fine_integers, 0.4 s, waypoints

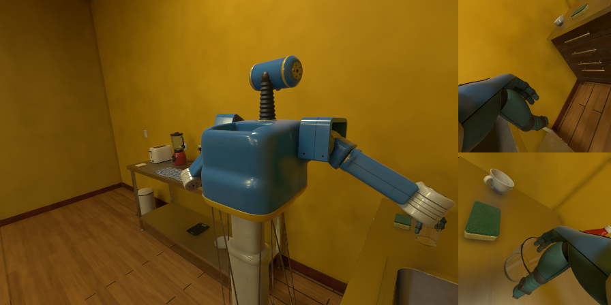R 477 -545 67, 0 0 -100, 78 -62 0, 89, tips 15 -9 124, 21 99 125, 4 90 125. L 370 241 79, 15 -7 -99, -89 41 -17, 40, tips 15 -19 125, 21 -74 125, 4 -74 126. Base. Camera -717 -481 656, 72 66 -22, 66 -74 -6
47681,-54510,6710,28282,13607,57,8938,1465,-946,12381,2078,9941,12545,443,9041,12528,36988,24052,7871,-16367,25625,-2176,4031,1532,-1903,12461,2107,-7421,12533,430,-7448,12554,0,0,0

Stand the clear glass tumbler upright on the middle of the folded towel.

47660,-54492,6717,28282,13607,61,5331,1576,1997,12672,2075,8156,12762,408,8161,12431,36974,24044,7876,-16366,25623,-2178,4050,1519,-1845,12465,2119,-7490,12542,433,-7465,12559,-1,2,2
